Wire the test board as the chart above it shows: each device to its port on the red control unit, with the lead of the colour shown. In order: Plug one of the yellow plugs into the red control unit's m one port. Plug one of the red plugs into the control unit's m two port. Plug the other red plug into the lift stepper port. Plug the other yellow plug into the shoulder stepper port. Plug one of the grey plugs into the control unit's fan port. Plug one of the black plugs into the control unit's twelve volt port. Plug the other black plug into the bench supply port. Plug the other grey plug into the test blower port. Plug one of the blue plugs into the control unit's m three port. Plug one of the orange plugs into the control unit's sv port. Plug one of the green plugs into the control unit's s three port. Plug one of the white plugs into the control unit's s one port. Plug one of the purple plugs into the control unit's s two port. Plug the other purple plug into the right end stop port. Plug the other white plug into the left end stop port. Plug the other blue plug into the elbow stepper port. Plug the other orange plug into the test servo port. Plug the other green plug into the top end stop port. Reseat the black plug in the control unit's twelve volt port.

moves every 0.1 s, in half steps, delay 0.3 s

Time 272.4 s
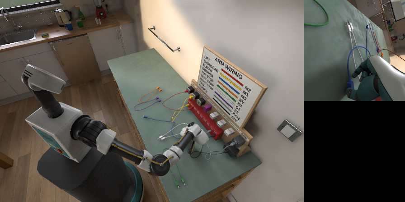C546 R551761402525591534420500560015t515525625i515568626m506543574r490540566l479540559e498699328

R492434510502498501500
R487416525501498503500
R480406542500498504500
R474398556500498504500
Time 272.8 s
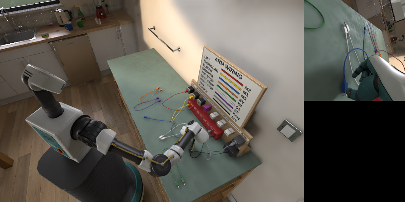C546 R550751404525591535419500559015t515525625i515568626m506543574r490540566l479540559e500693325

R469396563501498503500
R467394562
R469390558
R471392553499502497500
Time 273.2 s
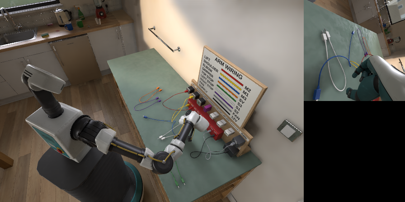C546 R545731415522591535418498558015t515525625i515568626m506543574r490540566l479540559e502689328

R474402546500502496500
R480426531500502496500
R486450518501502498500
R492476508
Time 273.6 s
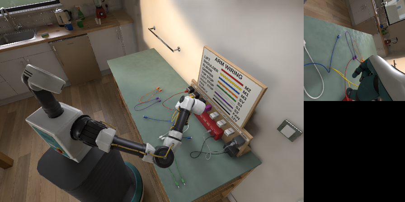C546 R541712425524591535419499558015t515525624i515568626m506543574r490540566l479540559e504690338

hold
hold
hold
hold
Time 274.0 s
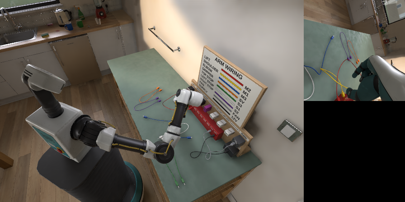C546 R540706427525591535419500559015t515525624i515568626m506543574r490540566l479540559e505691341

hold
hold
R496498500
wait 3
B502502498
B509507494
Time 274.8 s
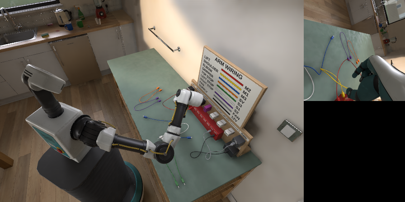C546 R540706428525590535419500559015t515525625i515568626m506543574r490540566l479540559e504691341

B518513488
B528520481
B536526475
B541530472
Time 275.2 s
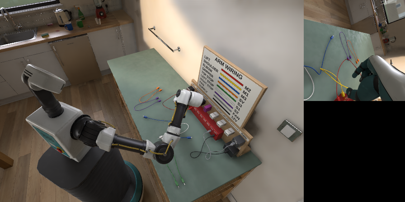C546 R540706429526590534421499561015t515525624i515568626m506543574r490540566l479540559e503691343

B544533470
B545533469
B544531470
B539528473
